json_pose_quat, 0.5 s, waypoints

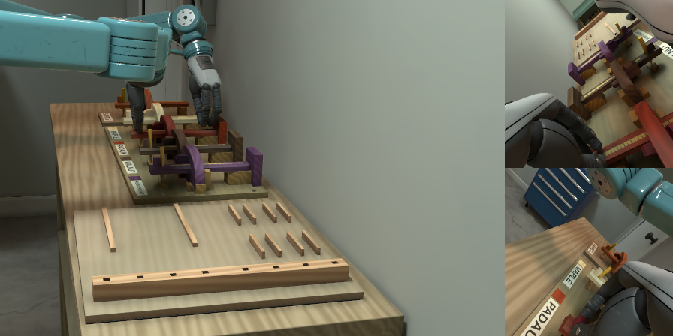R 446 204 69, 2 11 -99, 0 99 11, 1, tips 16 35 124, 16 58 125, 6 45 64. L 589 209 71, 0 -1 -100, -25 97 -1, 5, tips 16 -37 124, 21 -57 126, 4 -57 125. Base. Camera 232 -1303 424, 29 92 -28, 96 -29 4
{"right": {"position": [0.446, 0.204, 0.069], "rotation": [0.012, 0.000, 0.998, 0.055], "gripper": 0.001, "thumb": [0.016, 0.035, 0.124], "index": [0.016, 0.058, 0.125], "middle": [0.006, 0.045, 0.064]}, "left": {"position": [0.589, 0.209, 0.071], "rotation": [0.001, 0.128, -0.992, 0.004], "gripper": 0.005, "thumb": [0.016, -0.037, 0.124], "index": [0.021, -0.057, 0.126], "middle": [0.004, -0.057, 0.125]}, "base": [0.000, 0.000, 0.000]}

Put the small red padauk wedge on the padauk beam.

{"right": {"rotation": [0.009, 0.005, 0.999, 0.049], "gripper": 0.006, "thumb": [0.016, 0.032, 0.124], "index": [0.016, 0.062, 0.125]}, "left": {"position": [0.590, 0.206, 0.070], "rotation": [0.000, 0.128, -0.992, 0.003], "thumb": [0.015, -0.037, 0.124], "index": [0.022, -0.057, 0.125]}}
